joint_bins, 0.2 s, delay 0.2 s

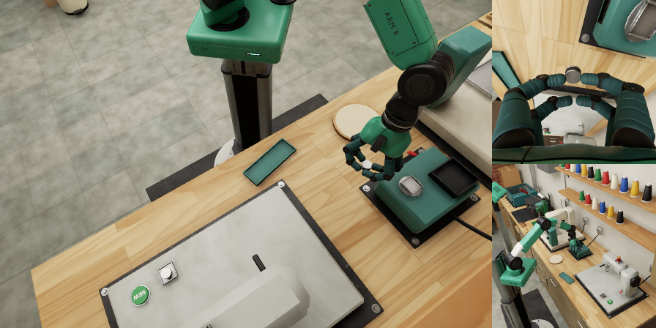R joints -53 52 77 -18 51 5, 461 437 135, 21 -13 -97, 51 86 -1, 18, tips 18 -18 132, 18 16 131, -18 10 129, -18 -10 129. Torso joints 897. Camera 823 284 747, -46 -18 -87, -23 97 -8

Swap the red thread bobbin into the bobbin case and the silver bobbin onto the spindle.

122 150 79 132 153 117 8 128 129 127 128 128 128 128 128 128 128 128 128 128
